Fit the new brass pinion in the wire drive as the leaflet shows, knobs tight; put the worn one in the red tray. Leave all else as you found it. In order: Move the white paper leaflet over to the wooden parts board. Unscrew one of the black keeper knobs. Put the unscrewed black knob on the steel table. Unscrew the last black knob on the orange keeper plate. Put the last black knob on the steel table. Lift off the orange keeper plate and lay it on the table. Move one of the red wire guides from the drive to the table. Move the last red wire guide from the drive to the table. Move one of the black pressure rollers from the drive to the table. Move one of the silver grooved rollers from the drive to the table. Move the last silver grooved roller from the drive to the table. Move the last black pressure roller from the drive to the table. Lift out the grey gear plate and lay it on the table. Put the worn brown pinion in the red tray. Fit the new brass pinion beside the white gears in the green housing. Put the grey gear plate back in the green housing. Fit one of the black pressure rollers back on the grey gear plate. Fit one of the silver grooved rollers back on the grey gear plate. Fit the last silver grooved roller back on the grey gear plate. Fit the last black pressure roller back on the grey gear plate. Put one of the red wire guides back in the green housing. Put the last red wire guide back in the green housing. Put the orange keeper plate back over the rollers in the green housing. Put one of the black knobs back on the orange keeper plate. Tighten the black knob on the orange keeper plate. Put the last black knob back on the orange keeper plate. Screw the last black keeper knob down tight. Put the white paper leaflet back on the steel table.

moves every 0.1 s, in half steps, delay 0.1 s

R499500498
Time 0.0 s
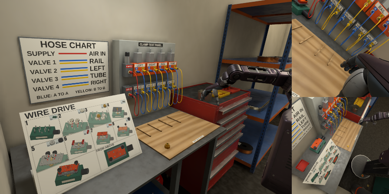C517 R590570467500600500438500578081t513490603i518589604m503590605r489590602l476588586e672532436

R499494498
R499484498e502486499
R498468497e502470499
R498454497e502458499
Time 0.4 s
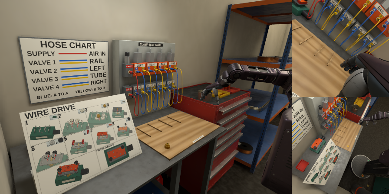C517 R590569467500600500438500578081t513490603i518589604m503590605r489590602l476588586e672531436

R499448496e502456499
R500450497e502458499
R499456498e503460500
R499454498e501458502
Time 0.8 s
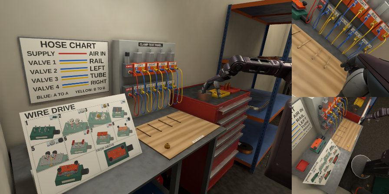C517 R590558467500600500438500578081t513490603i518589604m503590605r489590602l476588586e672522436

R499452498e500454500
R499454498e502456499
R499458498e502458499
R499460498e503460500
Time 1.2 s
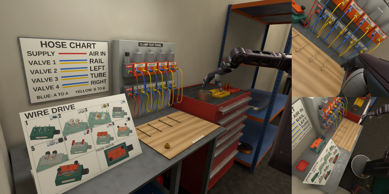C517 R590549467500600500438500578081t513490603i518589604m503590605r489590602l476588586e671513436

R499458498e503458500
R499460498e503458500
R498472497e503466500
hold
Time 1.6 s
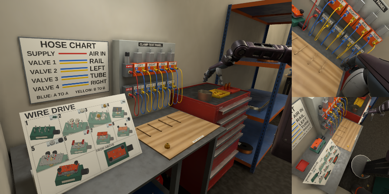C517 R590541467500600500438500578081t513490603i518589604m503590605r489590602l476588586e672505436

hold
hold
hold
hold
B501501502
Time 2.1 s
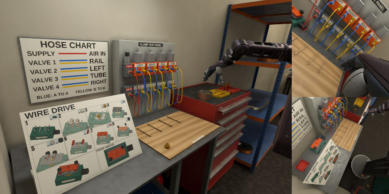C517 R590541467500600500438500578081t513490603i518589604m503590605r489590602l476588586e672503436

B504505511
B510511526
B515518542
B520524555
